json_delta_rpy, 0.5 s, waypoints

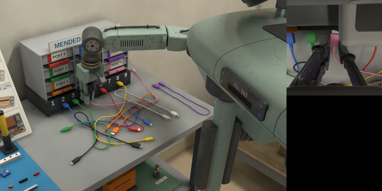R 726 296 45, 18 7 -98, 36 -93 0, 16. Base. Camera -392 490 737, 80 -29 -52, -33 -94 2

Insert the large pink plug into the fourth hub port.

{"arm": {"position": {"x": -9.4, "y": -3.3, "z": 0.4}, "rotation": {"roll": 0.9, "pitch": -0.4, "yaw": 0.5}, "grip": 0.00}, "base": {"forward": -0.3, "left": -0.1, "turn_left": 0.0}}
